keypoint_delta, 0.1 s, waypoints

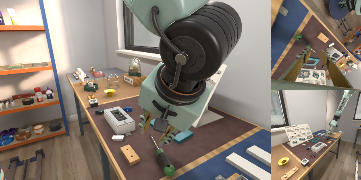R 51 289 413, -11 83 55, -82 -39 42, 50. Base. Camera 390, -1 33 94, 100 3 0

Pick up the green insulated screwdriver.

R520519461508472545487494499 B500501500
